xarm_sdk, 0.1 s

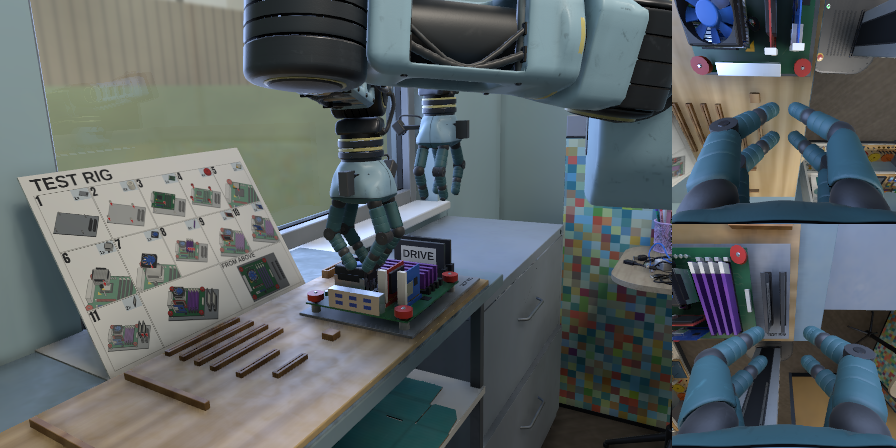R 400 -128 178, 0 0 -100, 3 -100 0, 40, tips 19 -28 131, 19 28 131, -19 28 131, -19 -28 131. L 375 176 133, -2 2 -100, -100 -3 2, 8, tips 19 12 131, 19 -13 131, -19 -13 131, -19 13 131. Base. Camera -5 783 342, 56 -80 -22, -82 -56 -5
right.set_servo_cartesian([400.2, -127.7, 178.2, -179.9, -0.2, 1.5])
right.set_gripper_position(302)
right.move_thumb(18.5, -27.9, 131.0)
right.move_index(18.6, 28.0, 131.2)
right.move_middle(-18.6, 27.7, 131.0)
right.move_ring(-18.6, -27.8, 131.0)
left.set_servo_cartesian([374.6, 176.1, 133.2, 178.9, 1.3, -88.2])
left.set_gripper_position(64)
left.move_thumb(18.8, 12.0, 130.8)
left.move_index(18.6, -12.6, 130.6)
left.move_middle(-18.6, -12.6, 130.7)
left.move_ring(-18.6, 12.7, 131.4)
base.move(0.0, 0.0, 0.0)

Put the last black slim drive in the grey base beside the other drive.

right.set_servo_cartesian([400.3, -127.7, 178.0, -180.0, -0.2, 1.5])
right.set_gripper_position(301)
right.move_thumb(18.5, -27.1, 130.9)
right.move_index(18.6, 27.4, 131.3)
right.move_middle(-18.6, 27.4, 130.9)
right.move_ring(-18.6, -27.3, 130.8)
left.set_servo_cartesian([373.0, 178.8, 137.0, 179.0, 1.3, -88.2])
left.set_gripper_position(93)
left.move_thumb(18.8, 18.6, 130.8)
left.move_index(18.6, -18.7, 130.6)
left.move_middle(-18.6, -18.7, 130.7)
left.move_ring(-18.6, 18.6, 131.0)
